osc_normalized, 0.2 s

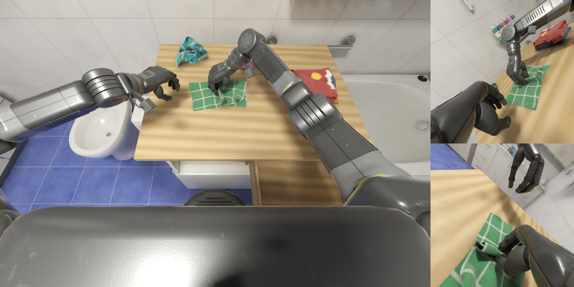R 562 -13 835, 1 1 -100, -8 100 1, 0, tips 16 36 123, 21 51 125, 4 52 125, -13 48 122, -27 49 110. L 480 152 922, 28 -20 -94, -77 53 -34, 24, tips 15 -27 125, 21 -66 126, 4 -66 125, -12 -67 121, -28 -69 109. Base. Head 0 62. Camera 78 2 1352, 43 0 -90, 0 -100 0

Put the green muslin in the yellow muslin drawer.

[0.004, 0.001, 0.021, 0.000, 0.000, 0.000, 1.00, 0.000, 0.000, 0.000, 0.000, 0.000, 0.000, 0.000, 0.000, 0.000, 0.000, 0.000, 0.000, 0.000, 0.000, 0.000, 0.000, 0.000, 0.000, 0.000, 0.000, 0.000, 0.50, 0.000, 0.000, 0.000, 0.000, 0.000, 0.000, 0.000, 0.000, 0.000, 0.000, 0.000, 0.000, 0.000, 0.000, 0.000, 0.000, 0.000, 0.000, 0.000, 0.000]
